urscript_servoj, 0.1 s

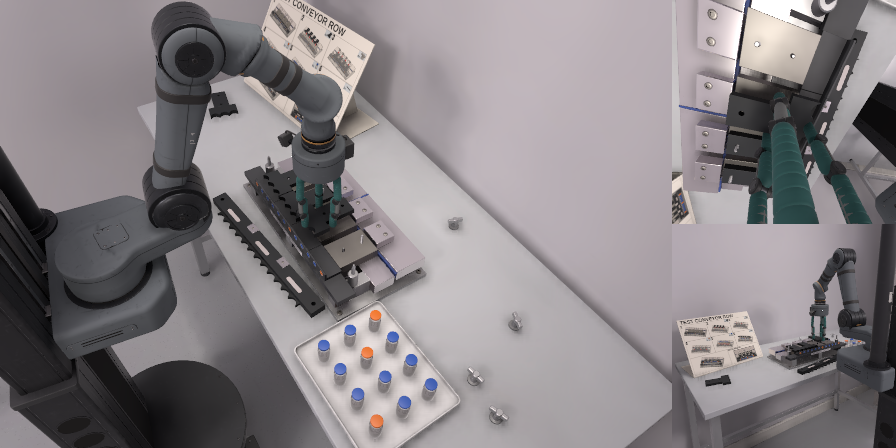R joints -13 15 8 125 -14 54 6, 480 25 934, 0 0 -100, -38 -93 0, 52. Torso joints 709. Base. Camera 209 -660 1746, 27 60 -75, 92 -40 1
servoj([-0.2272, 0.2685, 0.1472, 2.1895, -0.2493, 0.9448, 0.0971])
rq_move(152)
set_torso([0.709])
set_base([0.000, 0.000, 0.0000])

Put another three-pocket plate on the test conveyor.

servoj([-0.2288, 0.2702, 0.1493, 2.1968, -0.2452, 0.9330, 0.1004])
rq_move(170)
set_base([0.000, 0.000, -0.0001])
